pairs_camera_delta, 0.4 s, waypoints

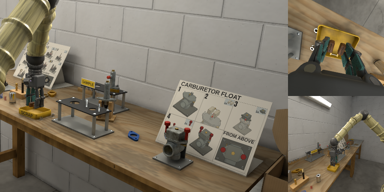R -537 34 1671, -10 96 28, -85 -23 48, 47. Base. Camera 595, 9 -96 -27

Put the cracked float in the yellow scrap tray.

position x=-1 y=+12 z=+5 rotation rx=+0.1 ry=+0.1 rz=+0.0 grip=-3 | base forward=+0 left=+0 turn_left=+0.0
